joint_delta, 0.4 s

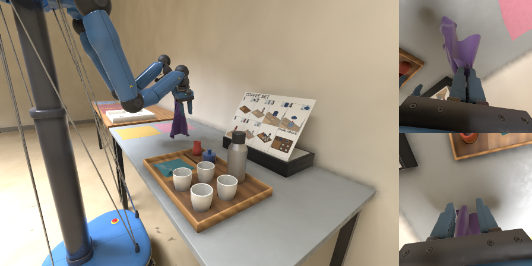R joints -15 12 108 0 -112 -75, 502 -103 1021, 14 3 -99, -99 0 -14, 40. L joints -19 16 115 -2 -112 -34, 529 72 1093, 32 -8 -95, 75 63 20, 8. Torso joints 797. Base. Camera -16 -1034 1233, 52 80 -30, 84 -54 2

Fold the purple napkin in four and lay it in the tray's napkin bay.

R556506475551493465500 L498501520488516646497 B500500500
